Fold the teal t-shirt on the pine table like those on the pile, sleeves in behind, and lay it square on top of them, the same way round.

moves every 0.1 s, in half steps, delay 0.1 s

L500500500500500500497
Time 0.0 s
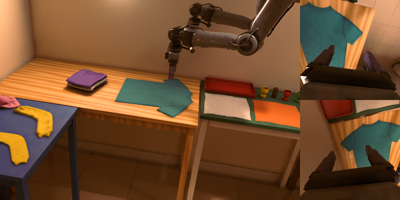C528 R574634689500600500483500401094e658588656 L541650607500600500483500401094e613583553

R496502492500496500500 L494496492500496500500
R489504482500492500495 L481490481500492500493
R485504471500488500500 L469484469500488500500
R481504465500484500497 L463480463500484500487
R476506459500480500500 L456476458500480502500
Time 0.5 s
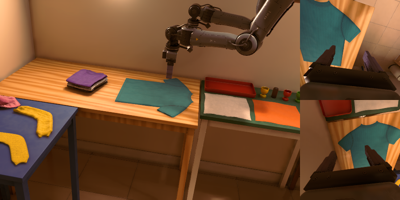C528 R572635684500600500491500400086e657588656 L536647602500600500491500400081e612583552

R474506455500478500496 L448472450500478502493
R472504449500476500500 L444470444498476500500
R470502443500474500495 L442468442498474500493
R468500439500472500500 L438466440500472502500
R466500437498470500495 L436466436500472502493
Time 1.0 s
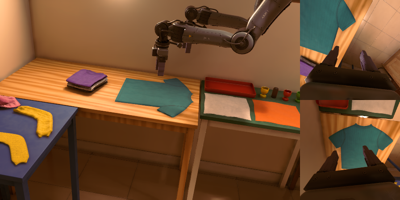C528 R564636670500600501514501401077e654588657 L521639587499600500514500401067e605581550

R464498435498470500500 L436466434500472500500
R461496431500470500495 L434464434500472500493
R463494429500468500500 L436464438498472502500
R463492429500466500495 L438466438498472502495
R461490429498466500500 L440468440500474502500
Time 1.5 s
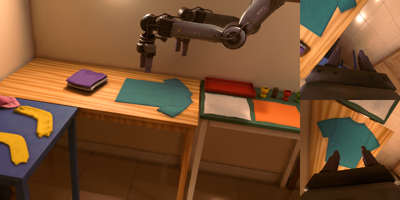C528 R554635651501600500543500410063e645587655 L503629570498600499540500408048e593576548

R459488429498468500495 L444470446500476502495
R461486429500468502500 L450472450498478500500
R463484429500468502495 L454476454498480500497
R463482431500468500500 L461480461500482502500
R464480433500470500500 L469484469500486502500
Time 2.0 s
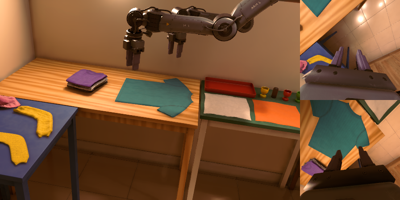C528 R543632632500600500569500427052e632584651 L489622555498600498559500419040e581567544

R474486453498478500500 L481490481500492500500
R489494480
hold
R502500502500500500500e504502510 L502500502
R498496494500498500496e500502510
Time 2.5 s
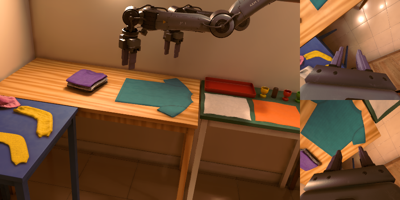C528 R539629624500600500577500437052e625581647 L486620552498600498563500422040e577564543

R487490472500488500500
R476484457500480500500
R481486469500486500500
hold
hold
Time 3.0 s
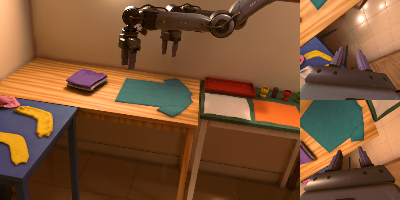C528 R535627617500600500584500445048e621579646 L486620552498600498563500422040e577564543

Re496500510
hold
R498496492500496500497
R485488471500486500500
R479482463500482500497e467478481
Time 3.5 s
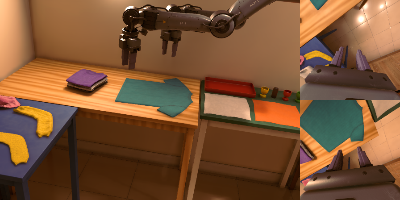C528 R535626616500600500585499447045e620579646 L486620552498600498563500422040e577564543

R487488476
hold
hold
hold
hold
B501500495
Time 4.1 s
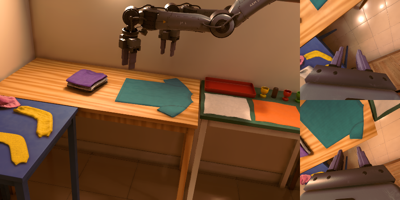C528 R532624612500600500588500453042e615576643 L486620552498600498563500422040e577564543

B503501485
B506502473
B508503461
B510504450
B512504442
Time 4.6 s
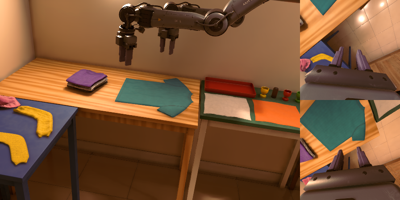C528 R532624621500600500584500446042e617576646 L481620565498600498557500418040e571564549

B513505435
B514505429
L500500500 B515505426
B516505425
B516505426
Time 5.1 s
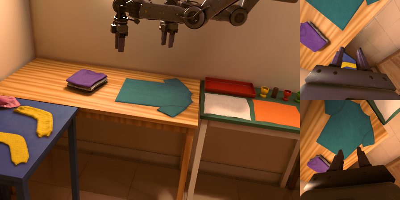C528 R534624651500600500568499427042e623576654 L471620610498600499534500406040e554563572

B515505429
B513504433
B512504441
B510503450
B508503459
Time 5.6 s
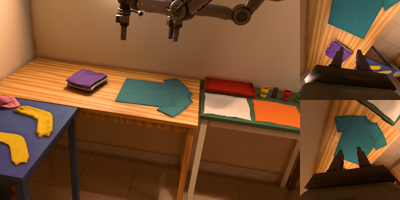C528 R545624680500600500546500411042e631576660 L473620658497600500508500400040e543563599

B506502471
B503501483
hold
hold
hold
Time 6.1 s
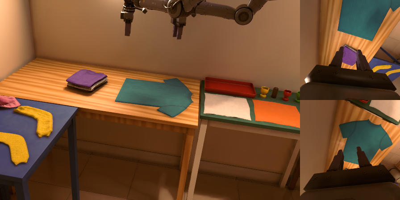C528 R551624690500600500537500407042e635576661 L477620675497600500498500400040e541563609

hold
hold
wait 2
R500506500e500506500 L500506500e500506500
R500516500e500516500 L500516500e500516500
R500526500e500526500 L500526500e500526500
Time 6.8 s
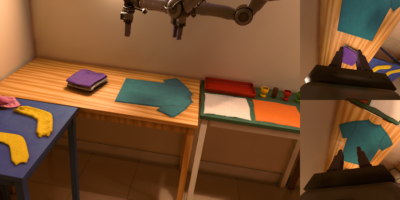C528 R551625690500600500538500407042e635576661 L477621674497600500498500400040e541564609

R500532500e500534500 L500532500e500534500
R500540500e500540500 L500540500e500540500
R501550499e500542497 L500548500e500542500
R501550499e500542497 L500550500e500540500
R500546500e499540499 L500546500e500540500
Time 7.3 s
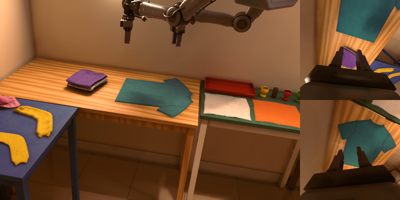C528 R551637690500600499537499407042e635586661 L477632674497600500498500400040e541573609

R499542501e500540500 L500542500e500540500
R499538501e500540500 L500538500e500540500
R500538500e500540500 L500538500e500540500
R500540500e500540500 L500540500e500540500
R500540500e500540500 L500540500e500540500
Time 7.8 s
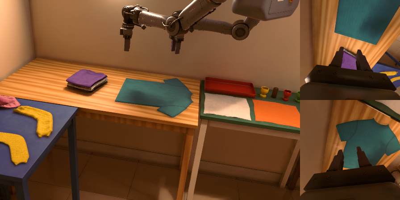C528 R551648690500600500538500407042e635597661 L477644674497600500498500400040e541584609

R500536500e500540500 L500538500e500540500
R500538500e500540500 L500540500e500540500
R500540500e500540500 L500538500e500540500
R500540500e500540500 L500540500e500540500
R500538500e500540500 L500538500e500540500
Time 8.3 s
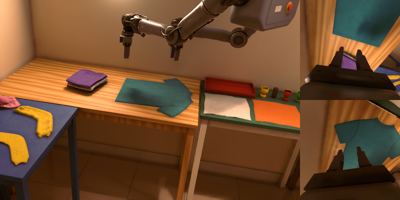C528 R551659690500600500538500407042e635608661 L477655674497600500498500400040e541596609

R500540500e500540500 L500540500e500540500
R500540500e500540500 L500540500e500540500
R500540500e500540500 L500540500e500540500
R500538500e500540500 L500538500e500540500
R500540500e500540500 L500540500e500540500
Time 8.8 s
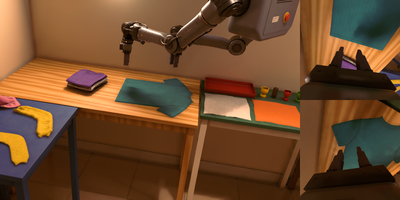C528 R551670690500600500538500407042e635619661 L477666674497600500498500400040e541607609

R500540500e500540500 L500540500e500540500
R500538500e500540500 L500540500e500540500
R500538500e500540500 L500540500e500540500
R500538500e500540500 L500538500e500540500
R500532500e500540503 L500530500e500540500
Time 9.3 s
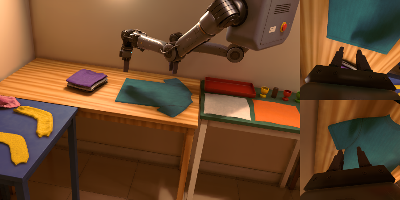C528 R551681690500600500538500407042e635631661 L477677674497600500498500400040e541618609

R500522500e500532503 L500520500e500534500
R500512500e500518503 L500512500e500518500
L500504500e500504500
hold
hold
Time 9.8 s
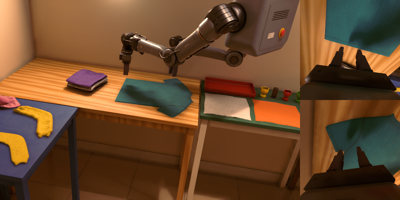C528 R551685690500600500538500407042e635637661 L477681674497600500498500400040e541625609

L500502500
hold
R500500500
Re500508503 L500498500e499508499
R500498500e501518504 Le499518499
Re500524506 Le499526499
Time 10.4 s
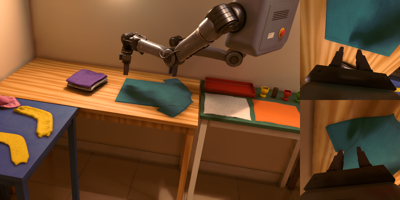C528 R551685690500600500538500407042e635638661 L477681674497600500498500400040e541625609

Re500528508 Le497530500
Re498532510 Le497532500
Re495532510 Le494534500
R499500501e495530510 Le494532500
Re497526508 Le496526501
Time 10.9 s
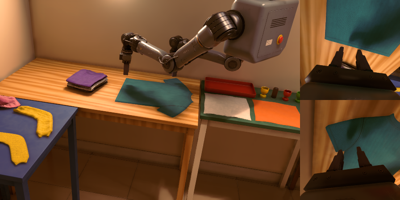C528 R551685690500600500538500407042e635646664 L477681674497600500498500400040e540634609

R500502500e497520506 L500502500e497520500
Re498514504 Le499514501
hold
hold
hold
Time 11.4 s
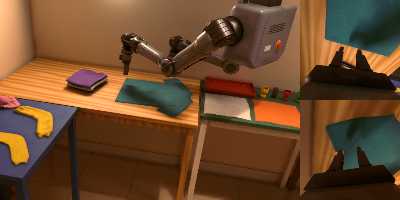C528 R551685690500600500538500407042e634651665 L477681674497600500498500400040e540639609

hold
hold
E507498
R500500500 E530493
E560487
E585481
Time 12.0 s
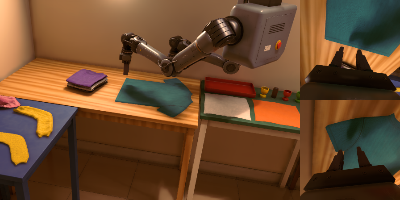C528 R551685690500600500538500407042e634651665 L477681674497600500498500400040e540639609

E591480
E575483
hold
hold
hold
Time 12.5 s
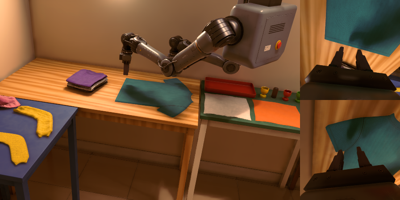C528 R551685690500600500538500407042e634651665 L477681674497600500498500400040e540639609

hold
hold
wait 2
R502504516 L506506521500502500500
R504510530500498500500 L513510542501504502500
R506514538 L517512554501504504500
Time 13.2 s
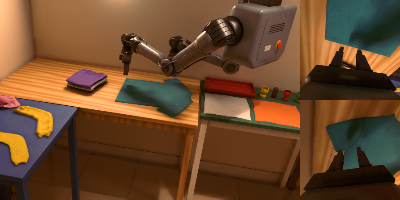C528 R551686691500600499538499407042e634650665 L477682676497600500498500400040e540638610

R506514536 L517516549501504502500
R504516532500498500500 L514520544501506502500
R503518528 L513522542501506504500
R502520524 L512524538501504504500
R503522520500498500500 L511526532501504502500
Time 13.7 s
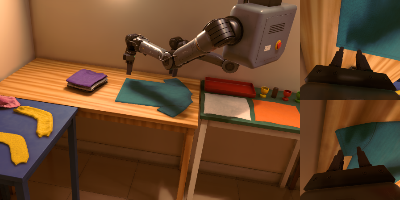C528 R552690700500600499539499408042e634650667 L482687689495600500493500400040e541632618

R502522514 L507528525501506502500
R500522508 L503528518501506502500
R501524504 L503528510501504502500
R502524499 L502524506501504502500
R500522500 L502526501
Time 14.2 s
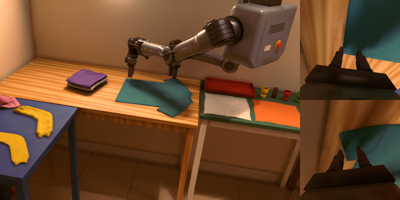C528 R553696704500600499540499408042e633650667 L483694695493600501489500401040e541627623

R498520501 L500528500
R500518500 L500526500
R500516500 L501520502
R500514500 L500516500
R500510500 L500512500
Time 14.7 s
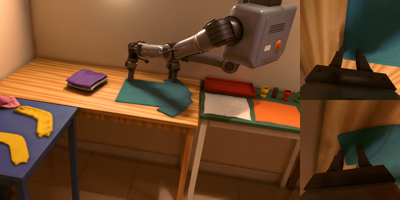C528 R553702704500600499540499408042e633650666 L484701695492600501487500401040e540624625

L500508500
hold
R501506498500498500500
hold
R501506498500500500493 L501506498501500502493
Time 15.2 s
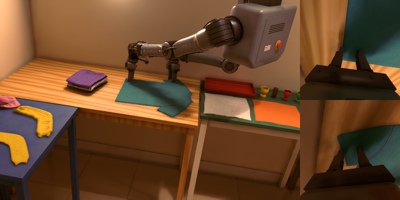C528 R553702704500600500541500409042e634650665 L483702696492600501487500401040e540622626

R503506497 L501506496
R505506495500500500490 L500506494502500499490
R504506493 L500506492
R506504490499500498490 L499506490500500500490
R506504490 L501506489
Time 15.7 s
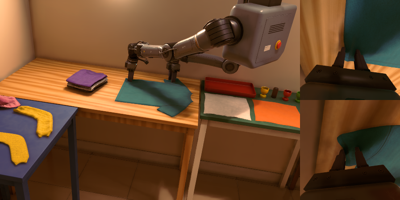C528 R553702704500600500541500409032e634651665 L483702695492600501487500401030e540624624

R506506492500500500497 L502506491500500500495
R506504492 L501506489
R506504492498500501494 L502506491500500500495
R506506492 L501506489
R506504492499500498495 L501506489500500500496
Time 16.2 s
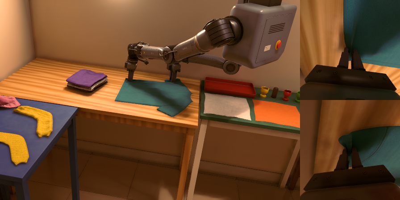C528 R553702702499600500541500409015e635651664 L483702693492600501487500401014e541627622

R506504492 L501506489
R506506492500500500497 L499506490500498500497
R506504492 L499506490
R506504492 L501506489
R504506493
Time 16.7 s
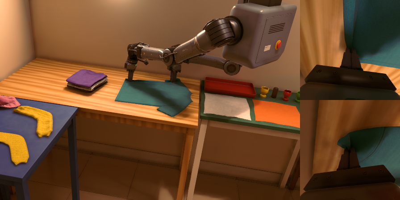C528 R554702701499600500541501409007e636652664 L483702692492600502488501401005e541629621

hold
L500506494498500499496
hold
L501506496500500500500
hold
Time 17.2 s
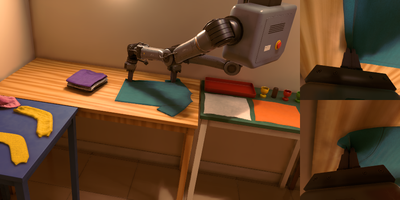C528 R554702700499600500541501409007e637652664 L483702692492600501488500401004e541629621

hold
hold
L502506493
hold
hold
L501506496
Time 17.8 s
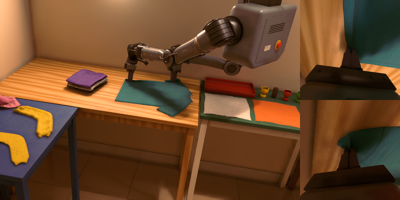C528 R554702700499600500541500409007e637652664 L483702691492600502488501401004e542630620

hold
hold
hold
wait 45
Le494504491
hold
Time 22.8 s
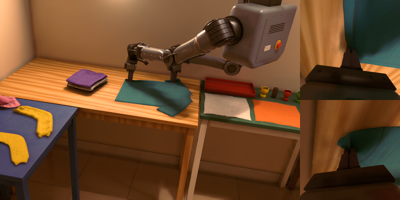C528 R554702700499600500541500409007e637652664 L483702692492600501488500401004e541630620

Le487500489
Le482496488
Le481494493
Le482490495
R505502497499502498500 L501504496e484488496
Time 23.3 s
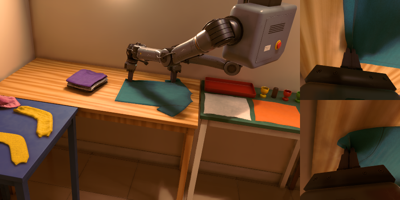C528 R554702700499600500541500409007e637652664 L483702691492600501488500401004e538629618

R505494497499506502500 L501502496502500499500e492498494
R503486497500508506500 L500498494e501510487
R501478496500512508500 L503494495504500501500e504518484
R500472492500514508500 L501490498506500500500
R498468486501516510500 L499486496508500500500
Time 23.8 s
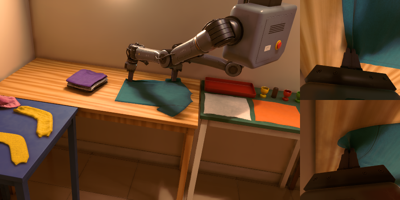C528 R555698699495600500533502406006e638654663 L483701691492600504488503401004e536630616

R497466482501518512500 L498486494508500500500
R497466474502520514500 L500488492508500500500
R496466468502520514500 L497488490509500502500
R494466462504522514500 L496486486509500502500
R494468454506522515500 L498486484510500499500
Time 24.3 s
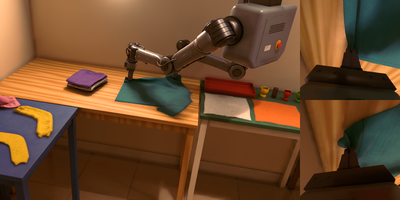C528 R554689692482598504515507401006e643656660 L483697689491599512487511401004e539637611

R494472448508522514500 L498490484510500499500
R493476442508524512500 L499492482510500499500
R492482438507526511500 L497492482512500499500
R490490434506524509495 L497494480512500499500
R490498432506524507500 L496498478510500499500
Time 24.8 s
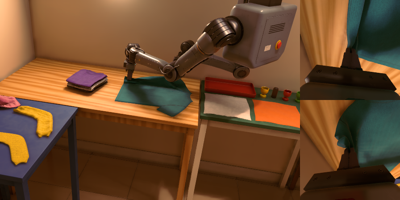C528 R552682676473595517491515402006e650657666 L482694684492597522488521403004e543643605

R490504432506526507500 L498502478510500499500
R492512438507526504500 L497502480512500497500
R493516442507524502500 L497504482512500497500
R494520448507524502500 L496506485510500497500
R496526454504524501500 L498510486510500497500
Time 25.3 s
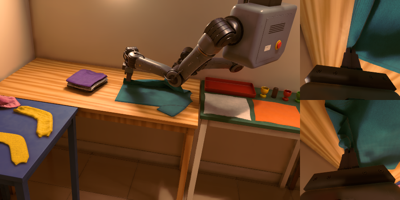C528 R549685659474592530467521408004e643652675 L481695678494594532488531406004e548648602

R495528460504524499500 L499508488510500497500
R495530466504522499500 L499510490508500498500
R496530476502520499500 L498510492508500498500
R497528482501520498500 L501510496508500498500
R499526488501518498500 L501510498508500498500
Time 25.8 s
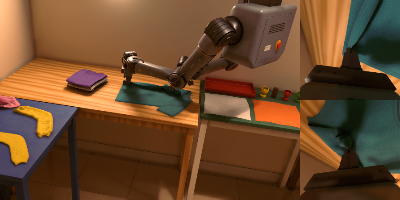C528 R548693650482591538448524418004e633648671 L481697675496592540489539409004e551650601

R500524492500514500500 L499508498506500498500
R501522496500512500500 L499506498506500498500
R500516500502510499500 L500504500
hold
R500502500
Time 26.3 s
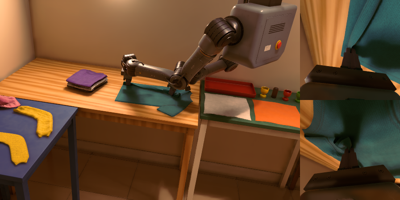C528 R548699648488591541439526425004e630648666 L481699675497590544489543411004e552651600

hold
hold
L500502500
hold
R501500504
R500500508
